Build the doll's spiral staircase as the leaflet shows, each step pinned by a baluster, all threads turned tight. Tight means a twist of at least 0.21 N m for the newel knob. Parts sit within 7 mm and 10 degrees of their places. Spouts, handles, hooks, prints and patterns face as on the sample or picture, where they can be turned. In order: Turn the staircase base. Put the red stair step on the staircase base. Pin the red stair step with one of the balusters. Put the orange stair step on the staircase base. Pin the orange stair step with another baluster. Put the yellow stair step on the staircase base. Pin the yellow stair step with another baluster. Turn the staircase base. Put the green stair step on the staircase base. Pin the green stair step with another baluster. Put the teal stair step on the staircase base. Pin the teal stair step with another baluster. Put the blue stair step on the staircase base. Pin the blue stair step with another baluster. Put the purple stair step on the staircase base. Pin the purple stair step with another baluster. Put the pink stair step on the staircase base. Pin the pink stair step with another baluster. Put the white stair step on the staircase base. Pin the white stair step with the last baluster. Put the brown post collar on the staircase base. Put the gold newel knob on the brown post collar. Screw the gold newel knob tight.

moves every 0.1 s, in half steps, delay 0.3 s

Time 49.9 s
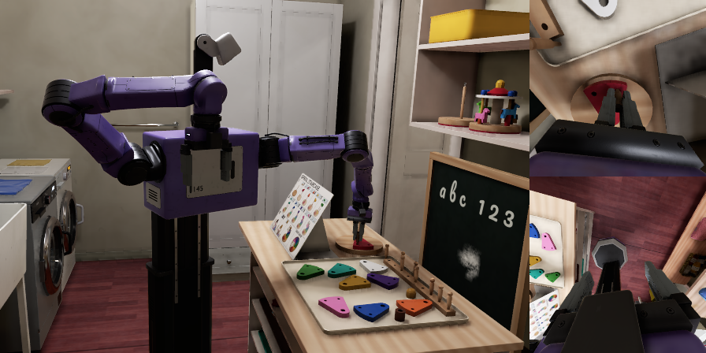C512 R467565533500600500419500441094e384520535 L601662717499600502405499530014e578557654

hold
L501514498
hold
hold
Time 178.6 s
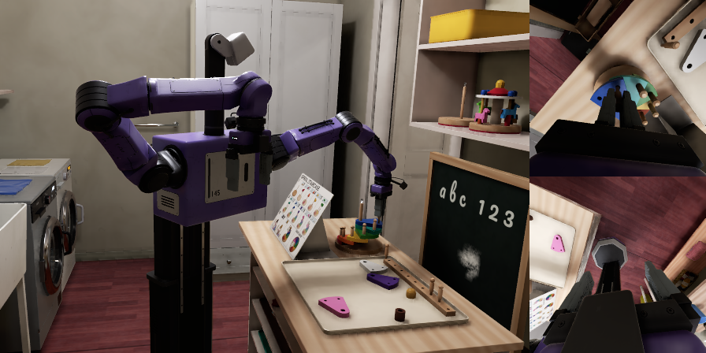C512 R493565525500600500430500428094e410519512 L625640731498600500433499426014e575542678

L500536500
L500534500
L500526500
hold
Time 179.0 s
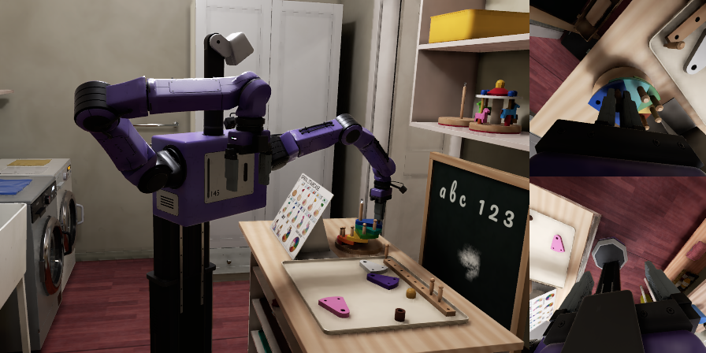C512 R492565525500600500430500428094e410519512 L625644730498600500433499426014e575545679

hold
hold
hold
L497508501
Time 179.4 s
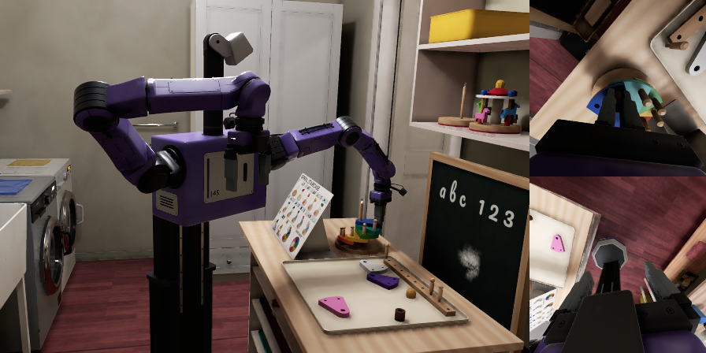C512 R492565524500600500430500428094e410519512 L625646730499600500432499426014e576547680

L497502501
hold
L498502499499500502512
L498502499
hold
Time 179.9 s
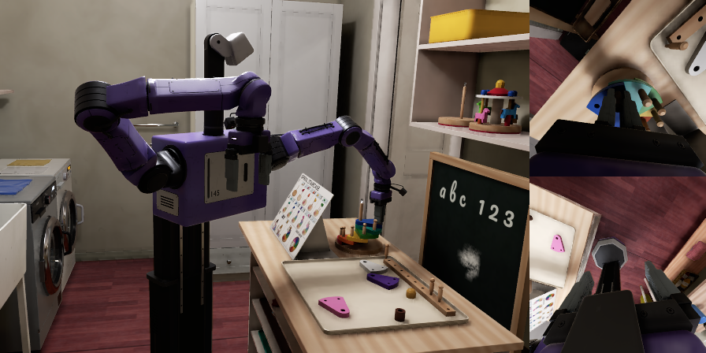C512 R492565525500600500430500428094e410520512 L625646730499600500433499426014e576547680

hold
hold
hold
hold
hold
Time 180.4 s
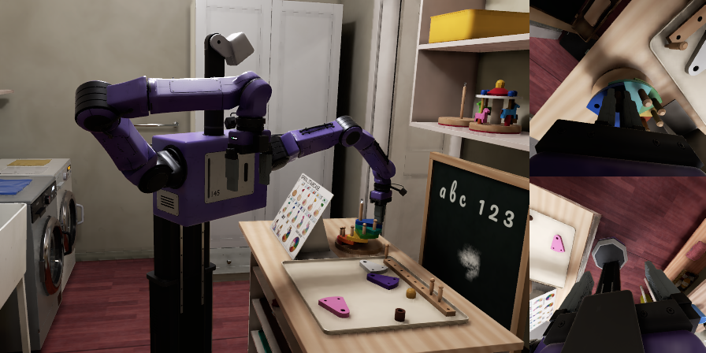C512 R493565525500600500430500428094e410519512 L625646730498600500433499426022e576547680

hold
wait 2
Le508508484
Le513518471
Le518528460
